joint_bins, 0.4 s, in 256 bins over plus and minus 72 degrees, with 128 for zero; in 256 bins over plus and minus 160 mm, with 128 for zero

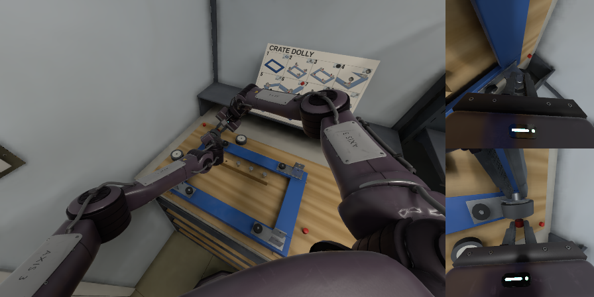R joints 88 29 -115 46 -36 27 -8, 736 -228 84, 38 38 -85, 64 55 53, 17. L joints 64 -8 -96 50 -3 -47 36, 690 -173 81, 86 -19 -47, 50 45 74, 16. Torso joints 770. Base. Camera 132 -29 640, 63 -23 -74, -34 -94 0

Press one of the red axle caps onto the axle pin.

128 129 128 131 128 127 128 0 128 128 128 128 128 128 128 0 128 128 128 128
